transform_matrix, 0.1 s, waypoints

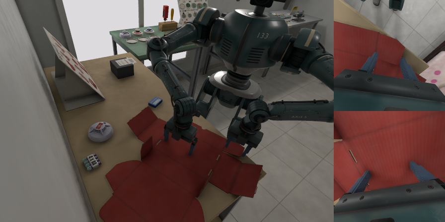R 510 -44 15, 0 0 -100, 1 100 0, 110. L 397 160 33, 0 -4 -100, 0 100 -4, 62. Base. Camera 964 146 620, -65 -38 -66, -55 83 8
right matrix: -1.000 0.006 0.001 0.510 0.006 1.000 0.000 -0.044 -0.001 0.000 -1.000 0.015; gripper: 0.110
left matrix: -1.000 0.004 -0.005 0.397 0.004 0.999 -0.041 0.160 0.005 -0.041 -0.999 0.033; gripper: 0.062
base: 0.000 0.000 0.000

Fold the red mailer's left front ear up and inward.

right matrix: -1.000 0.007 -0.007 0.508 0.007 1.000 0.002 -0.043 0.007 0.002 -1.000 -0.001
left matrix: -1.000 0.004 -0.002 0.400 0.004 0.998 -0.062 0.141 0.002 -0.062 -0.998 0.054; gripper: 0.060
